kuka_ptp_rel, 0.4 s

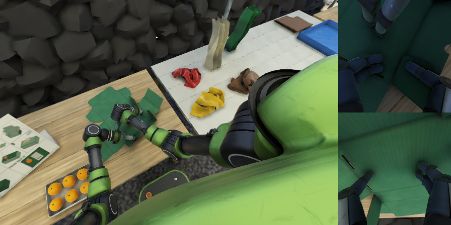R joints -29 20 68 -40 -91 -69, 581 -31 820, 18 7 -98, -21 98 3, 99, tips 0 -59 145, 12 59 147, -12 54 147. L joints -5 6 83 53 -103 47, 490 47 822, 20 -41 -89, -71 -68 16, 44, tips 0 30 129, 12 -30 130, -12 -31 130. Torso joints 680. Base. Head -29 60. Camera 85 -30 1669, 44 -24 -87, -48 -88 0

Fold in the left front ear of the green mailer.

R: PTP_REL {A1 -0.03, A2 -0.02, A3 0.05, A4 -0.01, A5 -0.04, A6 0.01}
R: GRIP(81.6)
R: SET_thumb({thumb_x 0.0, thumb_y -4.1, thumb_z -0.5})
R: SET_index({index_x 0.0, index_y 3.3, index_z -0.7})
R: SET_middle({middle_x 0.0, middle_y 3.9, middle_z -0.6})
L: PTP_REL {A1 1.62, A2 -0.19, A3 0.16, A4 3.49, A5 -0.62, A6 0.06}
L: GRIP(46.9)
L: SET_thumb({thumb_x 0.0, thumb_y 2.4, thumb_z 0.3})
